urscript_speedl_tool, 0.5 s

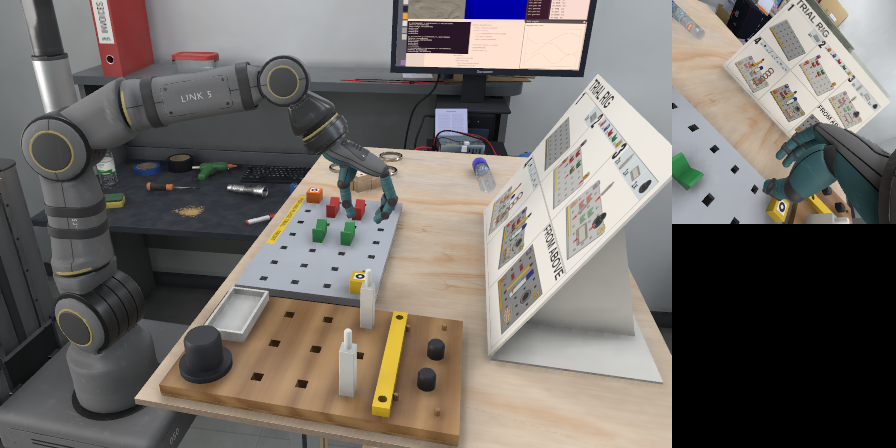R 40 333 711, 1 100 2, 98 0 -21, 27, tips 12 19 105, 18 59 105, 3 59 106. Base. Camera 438, 0 44 90, 100 1 0

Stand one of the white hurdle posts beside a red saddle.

speedl(in_tool([-0.213, 0.044, 0.017, 0.00, -0.02, -0.02]), a=5)
rq_move(166)
set_thumb([0.000, 0.000, 0.000])
set_index([0.000, 0.000, 0.000])
set_middle([0.000, 0.000, 0.000])
set_base([0.000, 0.000, 0.000])
